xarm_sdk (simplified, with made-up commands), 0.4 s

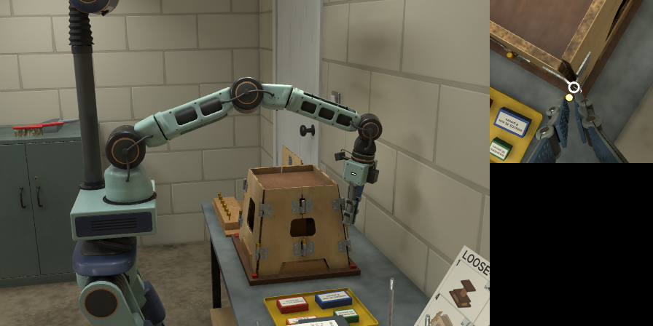R 662 -55 184, -13 12 -98, 71 71 -1, 11. Base. Camera 115 -1492 742, 16 96 -25, 99 -17 -2
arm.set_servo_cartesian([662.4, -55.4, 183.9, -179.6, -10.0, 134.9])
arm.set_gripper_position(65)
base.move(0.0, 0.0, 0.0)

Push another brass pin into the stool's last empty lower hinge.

arm.set_servo_cartesian([663.7, -49.0, 181.5, -180.5, -9.8, 135.1])
arm.set_gripper_position(0)
base.move(0.0, 0.2, 0.0)
